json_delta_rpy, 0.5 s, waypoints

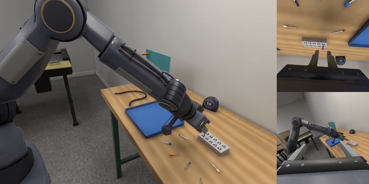R 376 -288 315, 30 95 -7, 91 -31 -29, 110. L 677 7 72, 68 -2 -74, 3 100 -1, 26. Camera 275 -281 429, 41 80 -44, 89 -45 0

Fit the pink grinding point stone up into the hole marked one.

{"right": {"position": {"x": 0.0, "y": 0.0, "z": -0.1}, "rotation": {"roll": -0.1, "pitch": 0.0, "yaw": 0.0}}, "left": {"position": {"x": -36.3, "y": 1.1, "z": 64.6}, "rotation": {"roll": 0.0, "pitch": 0.2, "yaw": 0.0}}}
